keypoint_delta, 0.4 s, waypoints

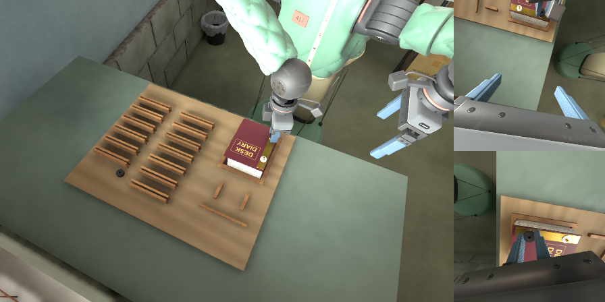R 151 602 434, 0 100 0, -4 0 -100, 20. L 356 455 339, -22 97 10, 41 0 91, 110. Base. Camera 1530, 2 85 53, 100 -2 0

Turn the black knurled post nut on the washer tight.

R500504500463500497537500503 L500500500499500500501500499 B500500500
